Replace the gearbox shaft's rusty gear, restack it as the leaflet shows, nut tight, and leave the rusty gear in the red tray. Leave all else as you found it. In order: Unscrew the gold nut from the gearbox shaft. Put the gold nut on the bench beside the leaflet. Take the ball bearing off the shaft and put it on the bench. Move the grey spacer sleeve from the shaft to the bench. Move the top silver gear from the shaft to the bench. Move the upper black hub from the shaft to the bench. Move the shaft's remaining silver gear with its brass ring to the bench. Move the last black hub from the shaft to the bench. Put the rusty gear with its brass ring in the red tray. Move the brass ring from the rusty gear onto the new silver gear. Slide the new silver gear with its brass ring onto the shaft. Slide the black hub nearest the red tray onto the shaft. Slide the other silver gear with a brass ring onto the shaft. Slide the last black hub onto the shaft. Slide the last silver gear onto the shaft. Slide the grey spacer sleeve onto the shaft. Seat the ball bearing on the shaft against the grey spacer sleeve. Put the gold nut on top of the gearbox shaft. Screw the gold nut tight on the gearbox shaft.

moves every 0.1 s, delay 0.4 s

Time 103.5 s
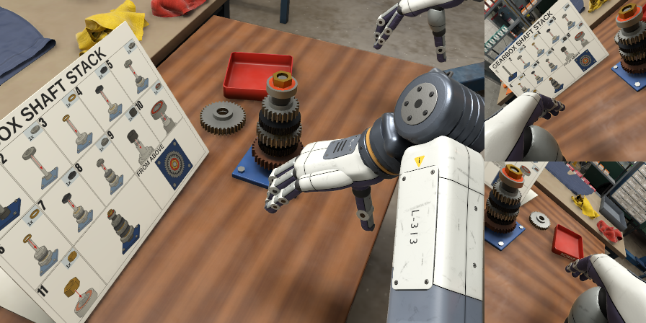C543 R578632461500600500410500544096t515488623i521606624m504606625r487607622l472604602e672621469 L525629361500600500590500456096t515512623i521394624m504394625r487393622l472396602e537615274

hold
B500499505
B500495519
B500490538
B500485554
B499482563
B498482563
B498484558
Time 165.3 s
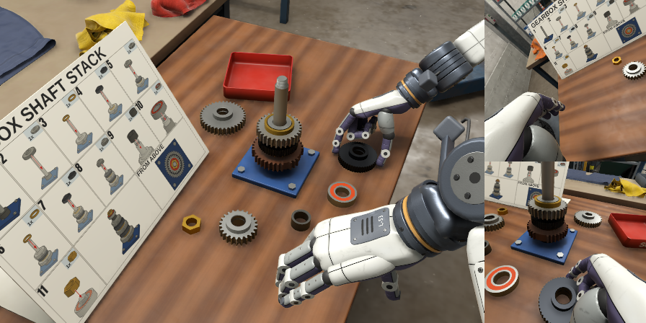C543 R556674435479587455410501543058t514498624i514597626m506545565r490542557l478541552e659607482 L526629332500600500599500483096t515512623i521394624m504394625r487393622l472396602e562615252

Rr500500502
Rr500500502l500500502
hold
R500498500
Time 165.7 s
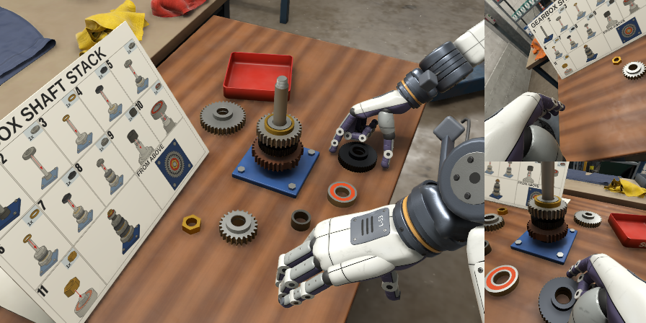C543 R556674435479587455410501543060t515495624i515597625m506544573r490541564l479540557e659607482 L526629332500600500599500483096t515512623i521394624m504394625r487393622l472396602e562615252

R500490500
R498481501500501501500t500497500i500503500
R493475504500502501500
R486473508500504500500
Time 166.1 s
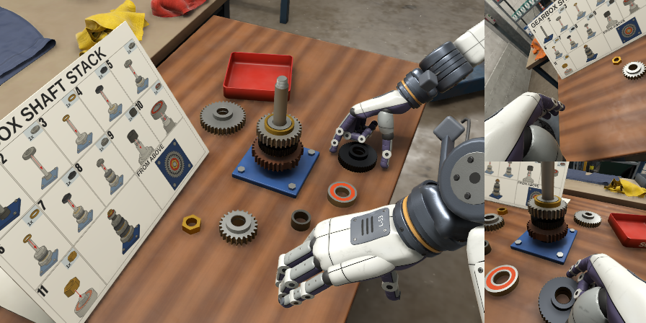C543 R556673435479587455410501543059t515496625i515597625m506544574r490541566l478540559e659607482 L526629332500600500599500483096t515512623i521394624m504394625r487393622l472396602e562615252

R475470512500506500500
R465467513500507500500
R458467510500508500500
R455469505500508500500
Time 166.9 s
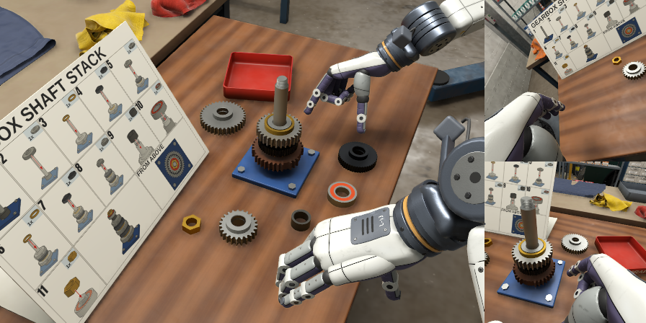C543 R538653440473586458416500555064t515493625i515600625m506544574r490541566l478540559e649608481 L526629332500600500599500483096t515512623i521394624m504394625r487393622l472396602e562615252

R473506478501506501500
R485512485
R495515495
R499513499
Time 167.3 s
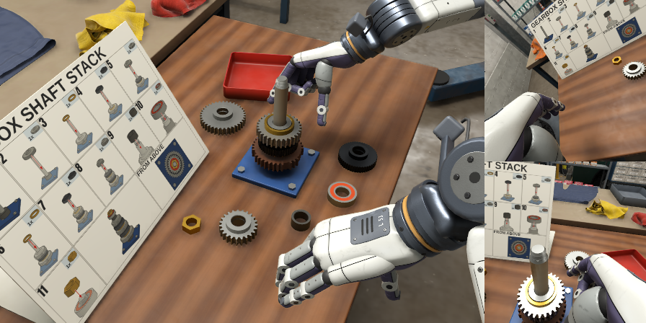C543 R519647433469587461423500564064t515493625i515600625m506544574r490541566l478540559e629611477 L526629332500600500599500483096t515512623i521394624m504394625r487393622l472396602e562615252

R500509500
R500504499500500500500
hold
Rt500506500i500492500
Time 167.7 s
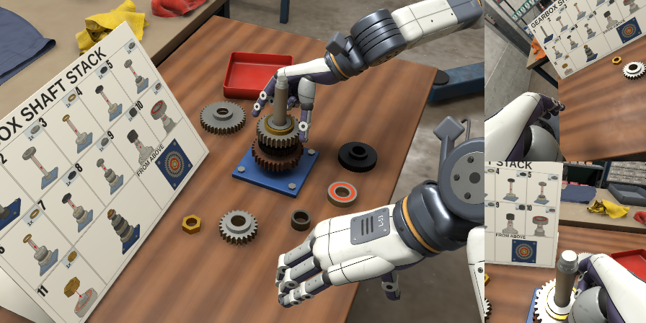C543 R516652431467587462424500565064t515493625i515600625m506544574r490541566l478540559e624614474 L526629332500600500599500483096t515512623i521394624m504394625r487393622l472396602e562615252

Rt500511500i500487500
Ri500489500
Rt500509499i500500499
Rt500506501i500491501
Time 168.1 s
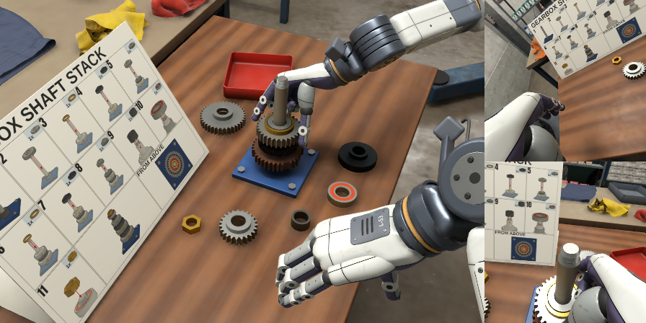C543 R516653430467587462424500565057t515497625i515595626m506544574r490541566l478540559e624614474 L526629332500600500599500483096t515512623i521394624m504394625r487393622l472396602e562615252

Rt501522500i502475499m500500497r500500497l501500498
R500499501t502537497i503459494
Rt502540495i503458493m500500497r500500497l501500497
Rt503542494i504458492m500500497r500500497
Rm500500497l501500498
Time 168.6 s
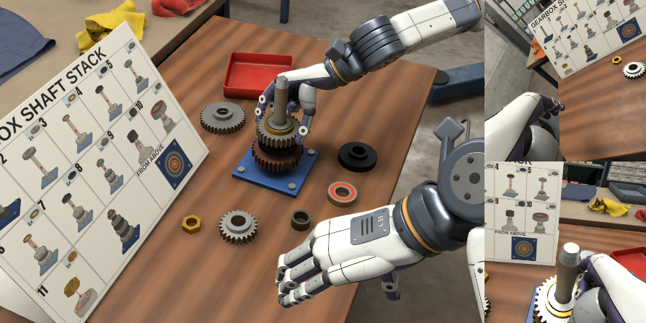C543 R516653430467587462424500565050t515502625i515590625m506544573r490541565l478540559e624614474 L526629332500600500599500483096t515512623i521394624m504394625r487393622l472396602e562615252

Rt503542494m500500497r500500497l500500498
Rm500500497l500500498
Rm500500497r500501497l500500498
hold
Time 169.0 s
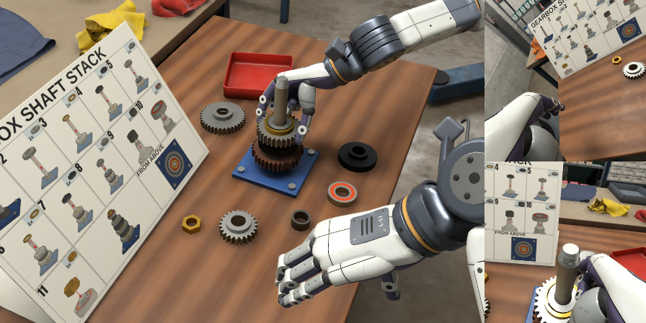C543 R516653431467587462424500565049t515502625i515589625m506544569r490541562l479540556e624614474 L526629332500600500599500483096t515512623i521394624m504394625r487393622l472396602e562615252

Rm500500497r500501497l500501498
hold
R500498499
Rm500501499r499501499l500501499
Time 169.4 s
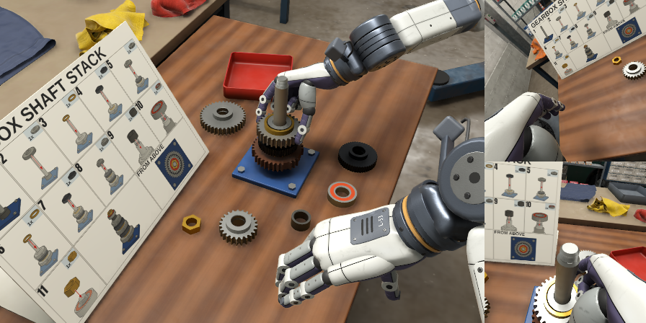C543 R516653431467587462424500565049t515502625i516589626m506544565r490541558l479540553e624614474 L526629332500600500599500483096t515512623i521394624m504394625r487393622l472396602e562615252

hold
R500498500
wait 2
R500495500
R500491500
R500485500
R501480500
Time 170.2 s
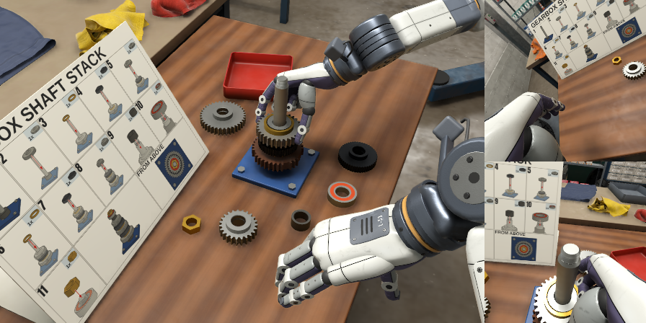C543 R516653431467587462424500565049t514503625i516589626m506545562r489542556l478541551e624614474 L526629332500600500599500483096t515512623i521394624m504394625r487393622l472396602e562615252

R501476500t507542494r500501500
R501472500
R501467500
R501465500
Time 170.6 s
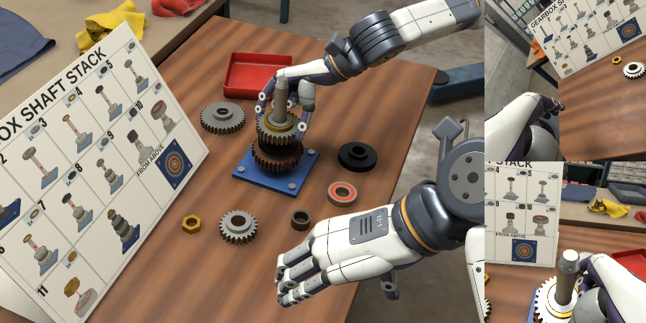C543 R516649430467587462424500565049t513503625i516589626m506545562r489542556l478541551e623613474 L526630332500600500599500483096t515512623i521394624m504394625r487393622l472396602e562615252

R501465500
R501468500
R501468500
R501468500
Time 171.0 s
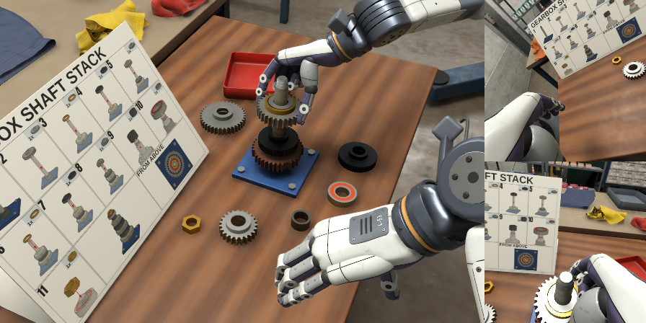C543 R516637431467587462424500565049t515502625i516589626m506545562r490543556l478542551e623609474 L526629332500600500599500483096t515512623i521394624m504394625r487393622l472396602e562615252

R501469501
R503471504
R509479513
R518488525
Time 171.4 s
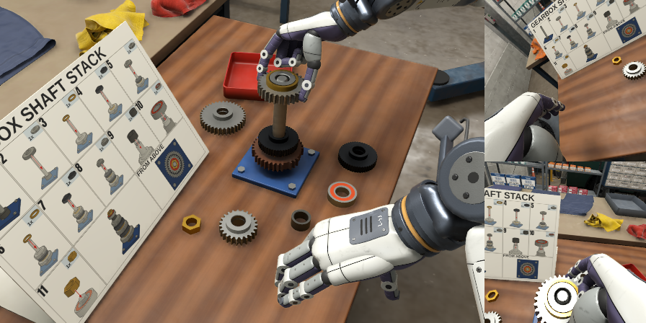C543 R516625431467587462424500565049t515502625i516589626m506545562r490543556l478542551e621605474 L526630332500600500599500483096t515512623i521394624m504394625r487393622l472396602e562615252

R525502536
R529514542
R529528542
R527536538
